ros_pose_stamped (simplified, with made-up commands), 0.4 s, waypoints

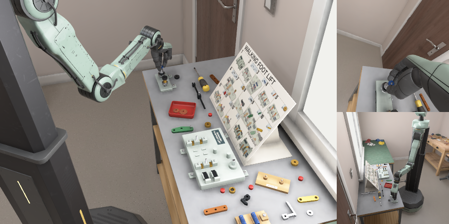R 685 -77 82, 3 0 -100, 100 2 3, 12, tips 20 40 149, 31 71 150, 9 72 150, -13 50 71. Base. Camera -578 -664 965, 70 31 -65, 37 -93 -5
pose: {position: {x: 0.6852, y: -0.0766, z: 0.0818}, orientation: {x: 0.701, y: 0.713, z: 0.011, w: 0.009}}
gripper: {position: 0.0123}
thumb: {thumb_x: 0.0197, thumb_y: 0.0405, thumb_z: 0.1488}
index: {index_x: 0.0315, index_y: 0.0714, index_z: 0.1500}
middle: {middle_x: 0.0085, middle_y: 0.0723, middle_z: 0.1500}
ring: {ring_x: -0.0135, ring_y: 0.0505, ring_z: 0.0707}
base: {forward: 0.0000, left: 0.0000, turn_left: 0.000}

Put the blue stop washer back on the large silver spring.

pose: {position: {x: 0.6847, y: -0.0761, z: 0.0751}, orientation: {x: 0.703, y: 0.711, z: 0.010, w: 0.011}}
gripper: {position: 0.0154}
thumb: {thumb_x: 0.0196, thumb_y: 0.0377, thumb_z: 0.1490}
index: {index_x: 0.0314, index_y: 0.0724, index_z: 0.1500}
middle: {middle_x: 0.0085, middle_y: 0.0734, middle_z: 0.1501}
ring: {ring_x: -0.0134, ring_y: 0.0505, ring_z: 0.0706}
base: {forward: -0.0001, left: 0.0000, turn_left: 0.000}
